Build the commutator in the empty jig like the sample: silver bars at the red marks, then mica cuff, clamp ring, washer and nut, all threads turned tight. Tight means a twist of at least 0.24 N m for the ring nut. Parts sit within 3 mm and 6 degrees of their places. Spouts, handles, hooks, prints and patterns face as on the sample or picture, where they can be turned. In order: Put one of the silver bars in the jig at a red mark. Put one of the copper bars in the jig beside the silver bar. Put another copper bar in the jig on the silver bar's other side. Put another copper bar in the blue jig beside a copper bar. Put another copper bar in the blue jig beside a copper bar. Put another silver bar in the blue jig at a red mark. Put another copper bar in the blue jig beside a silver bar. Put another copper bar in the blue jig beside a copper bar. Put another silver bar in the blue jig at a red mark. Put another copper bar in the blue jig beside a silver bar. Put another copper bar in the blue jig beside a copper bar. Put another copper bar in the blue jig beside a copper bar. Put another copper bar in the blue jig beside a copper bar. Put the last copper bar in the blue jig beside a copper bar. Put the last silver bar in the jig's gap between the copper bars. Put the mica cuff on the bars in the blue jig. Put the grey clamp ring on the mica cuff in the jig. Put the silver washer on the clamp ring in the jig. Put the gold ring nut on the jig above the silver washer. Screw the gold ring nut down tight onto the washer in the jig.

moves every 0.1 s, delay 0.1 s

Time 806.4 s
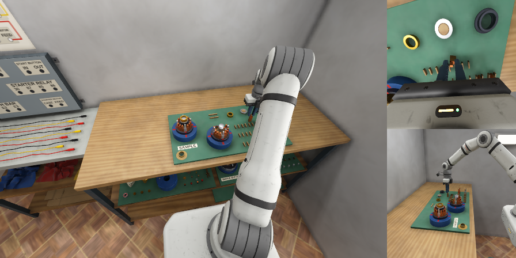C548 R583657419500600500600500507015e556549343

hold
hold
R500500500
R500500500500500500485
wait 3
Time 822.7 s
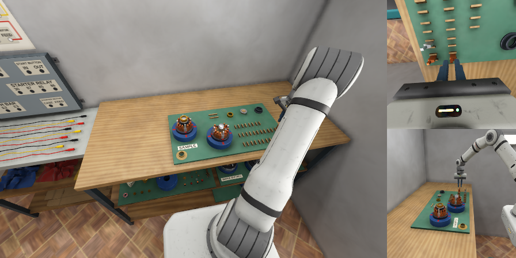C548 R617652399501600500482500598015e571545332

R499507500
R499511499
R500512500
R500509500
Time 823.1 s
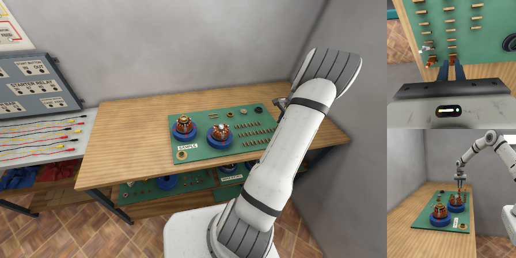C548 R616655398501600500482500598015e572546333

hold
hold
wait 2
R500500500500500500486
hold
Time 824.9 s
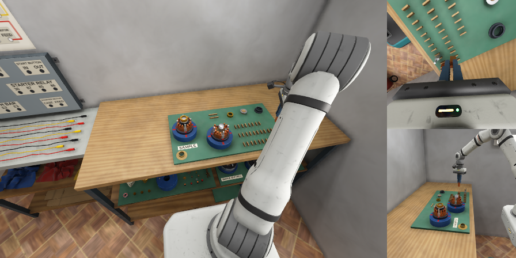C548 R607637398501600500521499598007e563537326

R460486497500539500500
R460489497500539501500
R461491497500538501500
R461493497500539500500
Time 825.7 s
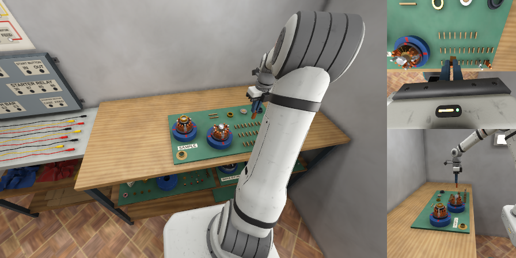C548 R572629396501600500598499520007e547527317

R460499497500539500500
R459500498500539500500
R457501497500538500500
R455503497500539500500
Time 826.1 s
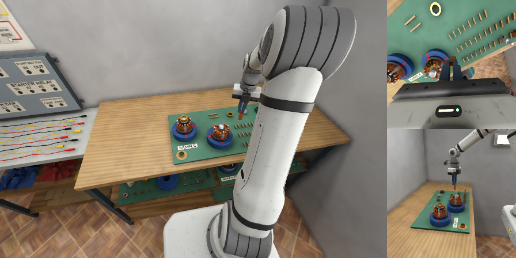C548 R555629395500600500594500466007e540525315

R454505497500539500500
R455509497500536500500
R459512497500531500500
R470512498500520500500
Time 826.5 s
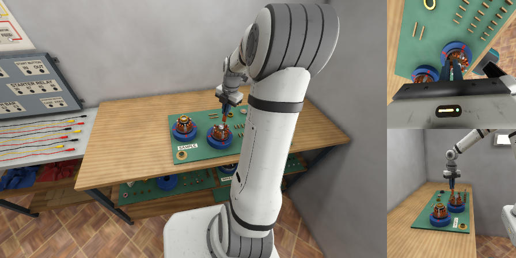C548 R537631394501600500565500424007e534524314

R482511499500509500500
R493507499
hold
R500500500
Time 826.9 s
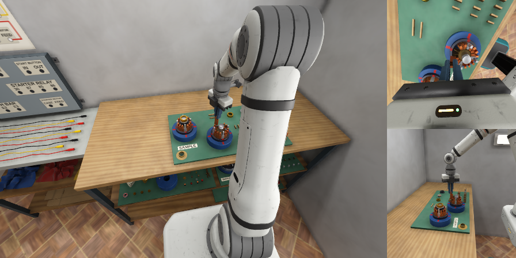C548 R530635393501600500555499416007e531525316

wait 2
R500503500501500500500
R501507499
R502511497
R503514495
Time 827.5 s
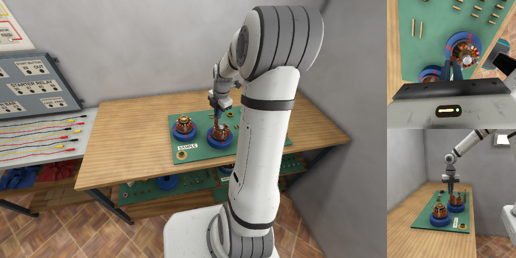C548 R530637393501600501555500416007e531525316

R502515496
R501515498
R500513499
R500511500
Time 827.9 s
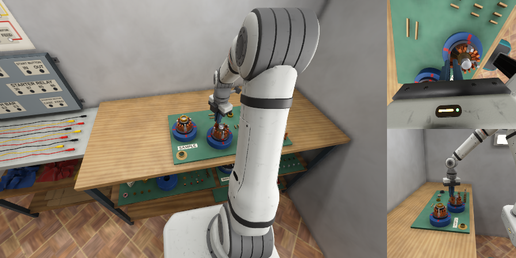C548 R531643392501600501555500416007e531526318

R500508500
R500506500
R500503500
hold
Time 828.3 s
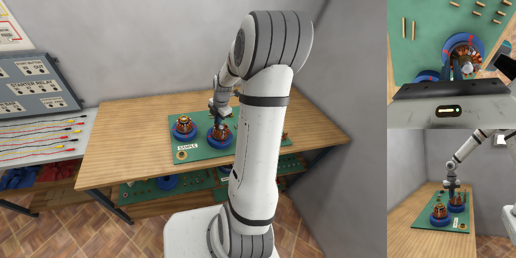C548 R531646392501600501555500416007e531527320

hold
R500500500500500500510
R500500500500500500508
hold
hold
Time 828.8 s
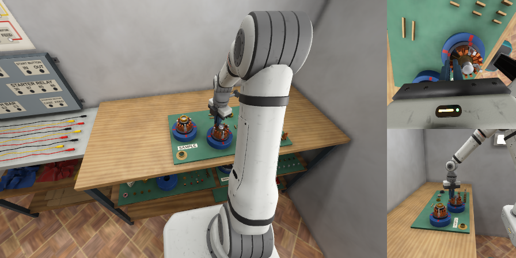C548 R531647392501600501555500416011e531527321

R500498500
R500492500
R500483500
R501470500
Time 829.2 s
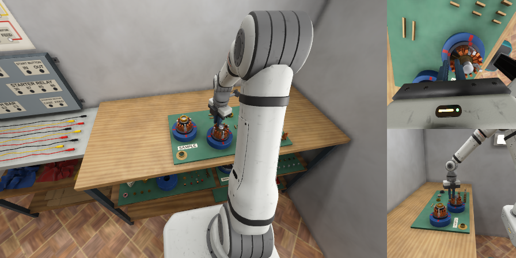C548 R531646392501600501555500416015e531527320

R509466499500501500500
R530475497500503501500
R549490495500505501500
R558499495500507500500
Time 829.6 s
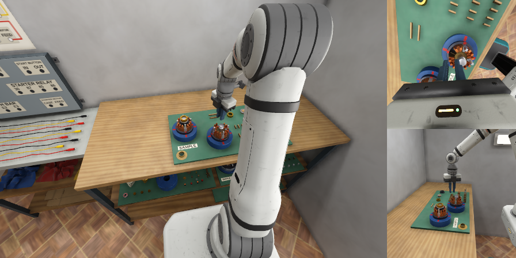C548 R536634392500600501553501415015e533524314

R558501495500507499500
R558502495500507499500
R559504495500508500500
R558505495500508500500
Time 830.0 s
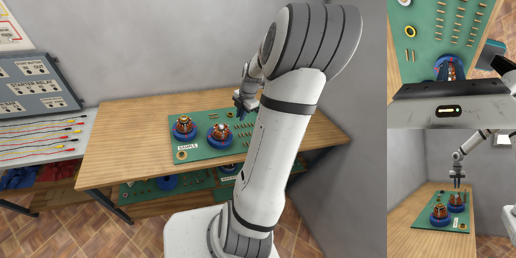C548 R557634390500600501546501411015e541524313

R558506495500508499500
R558507495500508499500
R558509495500508500500
R557510495500508500500
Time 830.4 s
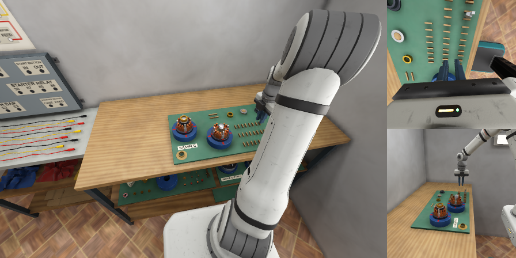C548 R580636387500600501536501407015e551527315

R557512496500508499500
R556515496500507499500
R552519496500506499500
R544522496500505499500
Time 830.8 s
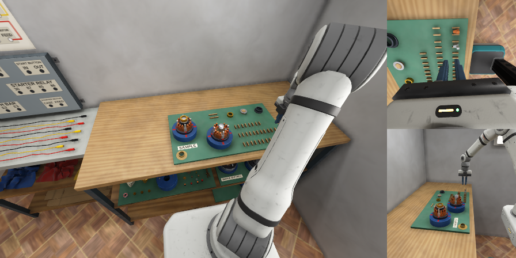C548 R607642385500600501524501403015e563532319

R533523497500504499500
R519520498
R508514499500501500500
R501506500
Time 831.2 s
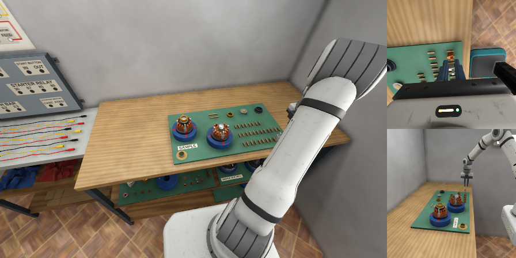C548 R621651383501600501519501402015e572539323

hold
hold
hold
hold
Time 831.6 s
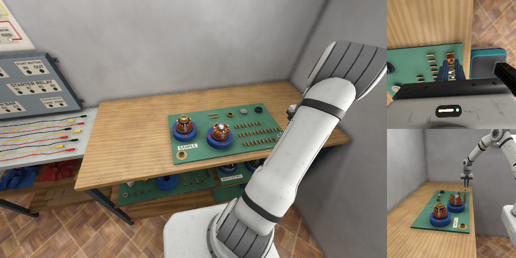C548 R621652384501600501518501402015e573540324

R501505500
R501510500
R501512500
R500510500
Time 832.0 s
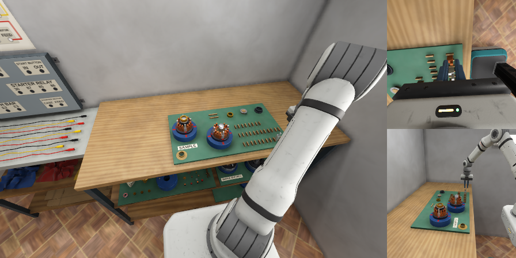C548 R622655384501600501518501402015e573541325

hold
hold
hold
R500500500500500500486
R500500500
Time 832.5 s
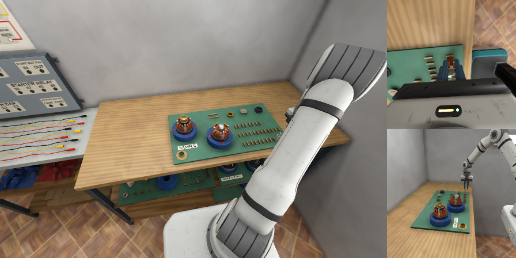C548 R622657384501600501518501402015e574542326

hold
hold
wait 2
R500499500
R500494500
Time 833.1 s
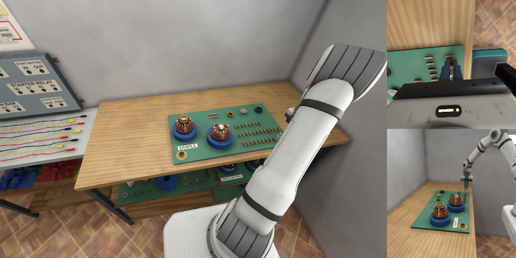C548 R622657384501600501518501402007e574542326

R500486500500499500500
R499472500500495500500
R496461500500489500500
R485453502500479500500
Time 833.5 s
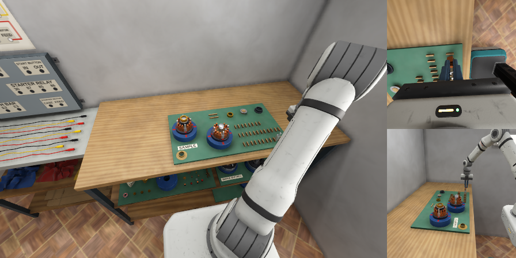C548 R621652384501600501521500402007e572540324

R473453503500469500500
R463460504500463500500
R459468505500461501500
R457475505500461501500
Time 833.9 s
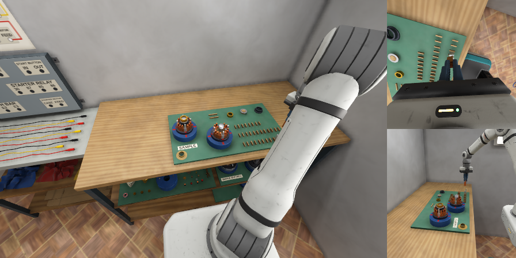C548 R612633385501600501556500417007e563531317

R456479506500461500500
R455484505500461500500
R456486505500461501500
R457489505499461501500
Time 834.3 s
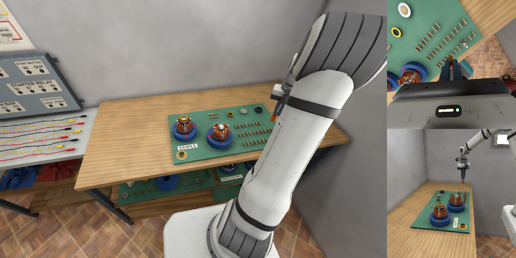C548 R594624387501600501591500460007e553526313

R457490505500461500500
R456492505500461500500
R455493505500461501500
R455495506500461501500
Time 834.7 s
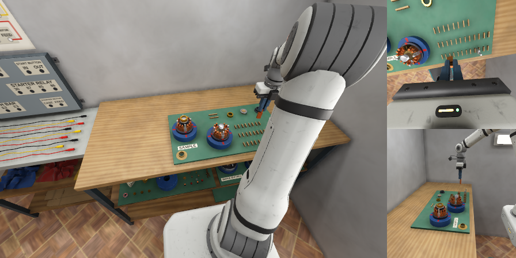C548 R578621389500600501600500507007e545523310

R454497506500461501500
R452500505500461500500
R451502506500461500500
R450509506500461501500
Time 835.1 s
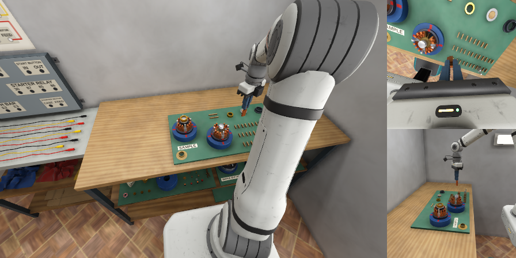C548 R560619392500600500581500558007e539522309

R452517506500462501500
R463528504500467501500
R477534503500474500500
R491530501500484501500
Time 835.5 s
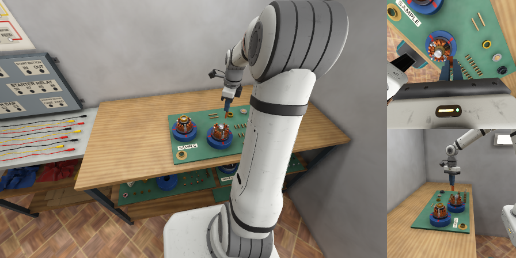C548 R540624394500600500539500592007e533523312

R498520500
R500509499501499500500
hold
R500500500
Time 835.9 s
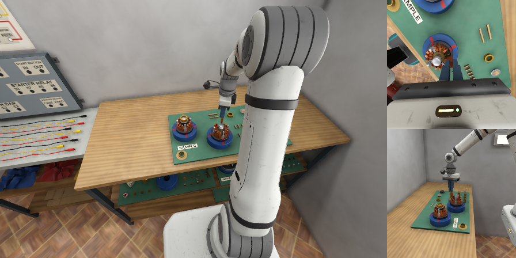C548 R536635395499600500521500598007e533525317

hold
hold
hold
R500504499
R500509498
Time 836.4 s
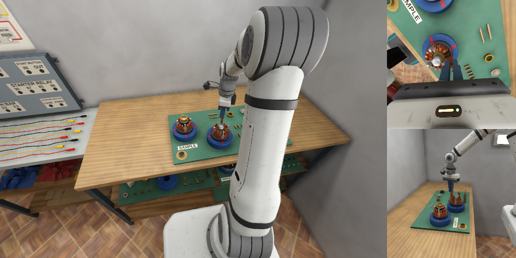C548 R536635395500600500521500598007e533525316

R500514496
R499515495
R499515496501500500500
R499514498
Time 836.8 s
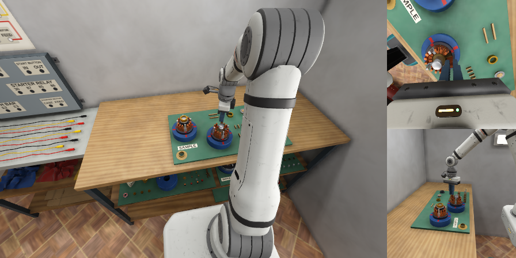C548 R536641393500600500521500598007e533526318

R500512499
R500511500
R501509501
R500505501
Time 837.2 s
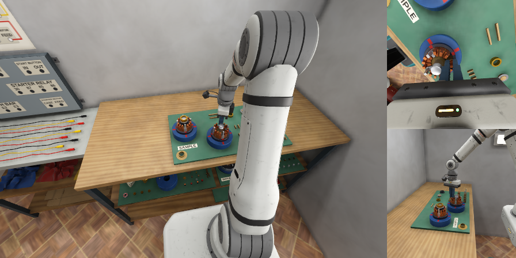C548 R535646393500600501521499598007e533527320

hold
R500501501
hold
hold
R500500500500500500500
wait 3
R500500500500500500510
R500500500500500500508
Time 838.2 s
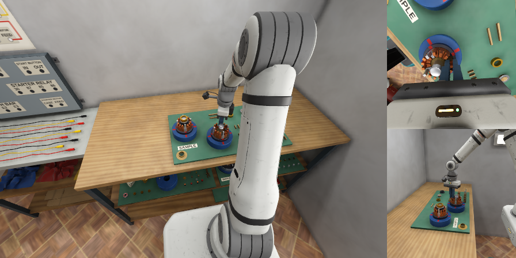C548 R535647393500600501521499598007e533528321

hold
hold
R500498500
R500493500
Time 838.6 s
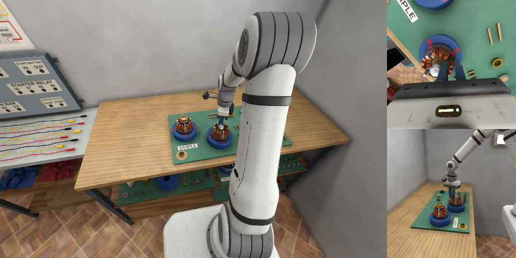C548 R535647393500600501521499598015e533528321

R500484500
R501472500
R509469499500499500500
R529479496500496500500
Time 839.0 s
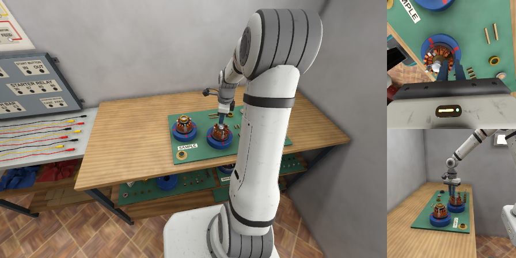C548 R536641393500600501521499598015e533526318

R546493493500494500500
R555500492500493500500
R555502492500492500500
R555503492500491500500
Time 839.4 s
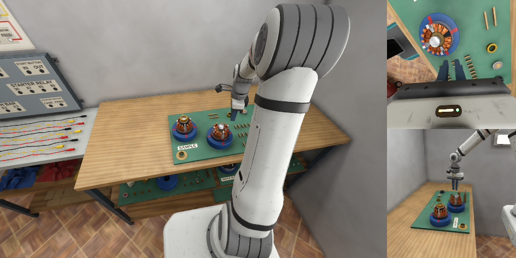C548 R548636391500600501515499599015e538524314

R555505492500491499500
R554506492500491499500
R554507492500491499500
R554508493500491499500
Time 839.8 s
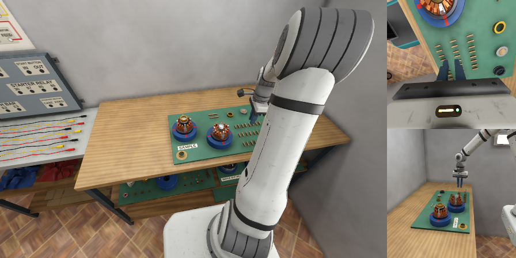C548 R571637388500600501503499600015e547526315

R554509493500491499500
R553512492500492500500
R550515493500493500500
R543518494500494499500
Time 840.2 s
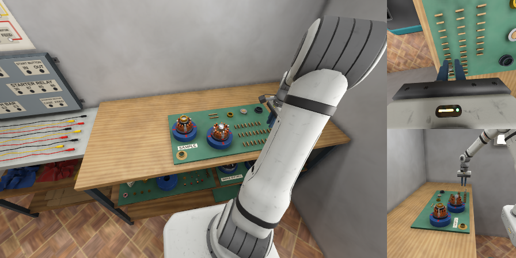C548 R596641384500600501489499599015e557529317

R533519495500495499500
R519517497
R509512499
R502505500
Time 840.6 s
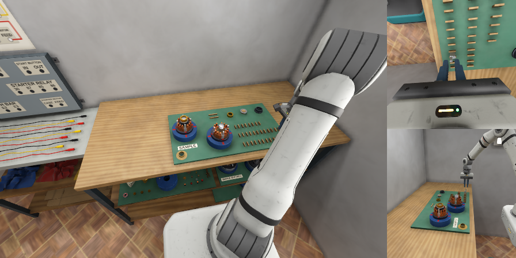C548 R609648382500600501482499598015e566534320

R500501500
hold
hold
R499504500
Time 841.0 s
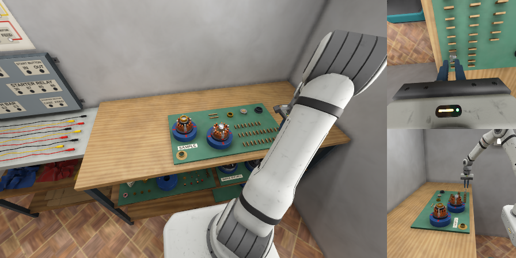C548 R610650382501600501482499598015e566535321

R499508499
R499510500
R500508500
hold
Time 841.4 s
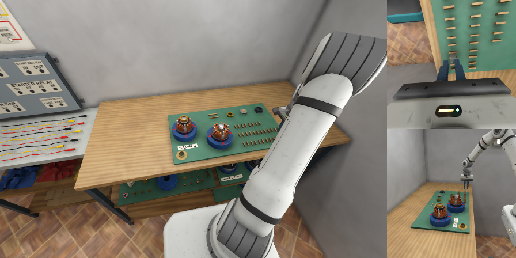C548 R610653382501600501482499598015e567536322

hold
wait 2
R500500500500500500486
hold
hold
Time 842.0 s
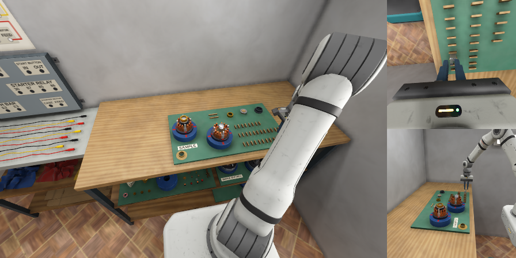C548 R610654381501600501482499598014e567536322

hold
R500499500
R500494500
R500486500
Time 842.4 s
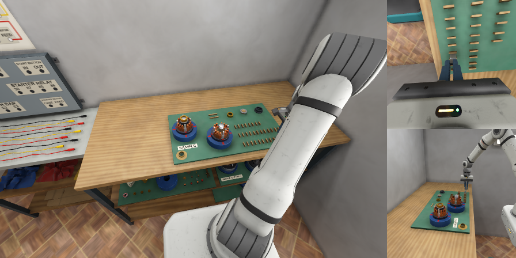C548 R610654381501600501482500598007e567536322

R499472500500505500500
R497461500500513500500
R489455502500524500500
R479457503500534500500
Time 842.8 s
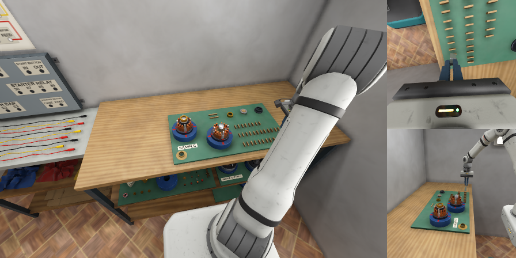C548 R610644381501600501490499599007e564532318

R471463505499539500500
R468470505499540500500
R466476505499540500500
R465480505500540500500
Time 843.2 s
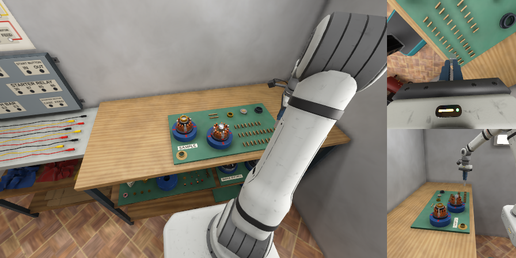C548 R599628383501600500540500592007e556527313

R464484505500540500500
R464486506500540500500
R464488506500540501500
R464489506500540501500
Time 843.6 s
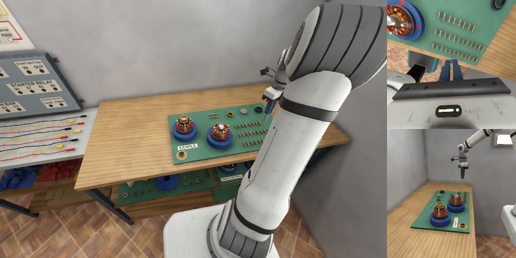C548 R583621386501600500586499551007e548523309

R464491506500540500500
R464493506500540500500
R463494506500541500500
R463495505500541500500
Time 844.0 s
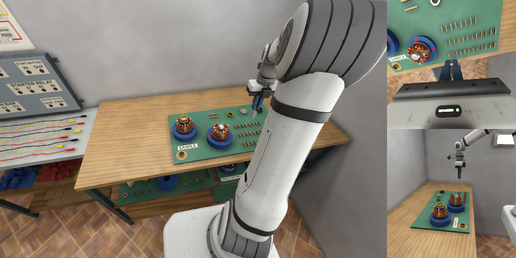C548 R568617389500600500600500497007e543522307

R462496506500540500500
R461498506500540500500
R460500507500540500500
R460504507501540500500
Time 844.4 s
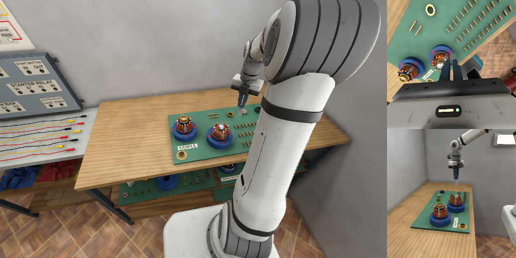C548 R554616391500600500586499450007e538521306

R459510507501540500500
R461517506500540500500
R471527504500536500500
R482534503500530500500
